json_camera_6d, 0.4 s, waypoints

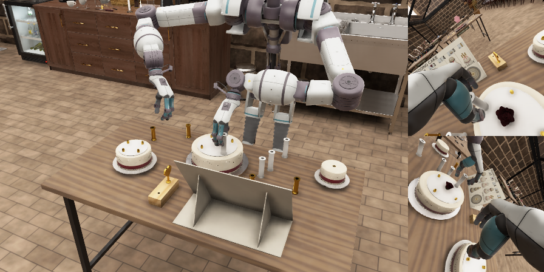R -196 -106 1670, -21 91 36, 56 41 -72, 62, tips 21 17 153, 30 98 154, 6 99 155. L 79 5 1580, 2 86 51, 41 -47 78, 62, tips 21 -17 153, 30 -99 154, 5 -100 154. Base. Camera 1750, -1 -86 -51
{"right": {"position": [-0.196, -0.106, 1.670], "rotation": [0.800, -0.052, 0.598, 0.564, 0.407, -0.718], "gripper": 0.062, "thumb": [0.021, 0.017, 0.153], "index": [0.030, 0.098, 0.154], "middle": [0.006, 0.099, 0.155]}, "left": {"position": [0.079, 0.005, 1.580], "rotation": [-0.913, -0.195, 0.358, 0.407, -0.471, 0.783], "gripper": 0.062, "thumb": [0.021, -0.017, 0.153], "index": [0.030, -0.099, 0.154], "middle": [0.005, -0.100, 0.154]}, "base": [0.000, 0.000, 0.000]}

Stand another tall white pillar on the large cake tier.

{"right": {"position": [-0.196, -0.105, 1.670], "rotation": [0.800, -0.052, 0.598, 0.564, 0.407, -0.718], "gripper": 0.062, "thumb": [0.021, 0.017, 0.153], "index": [0.030, 0.099, 0.154], "middle": [0.006, 0.099, 0.155]}, "left": {"position": [0.101, -0.073, 1.520], "rotation": [-0.913, -0.195, 0.358, 0.407, -0.470, 0.783], "gripper": 0.062, "thumb": [0.021, -0.016, 0.153], "index": [0.030, -0.099, 0.154], "middle": [0.005, -0.099, 0.154]}, "base": [0.000, 0.000, 0.000]}
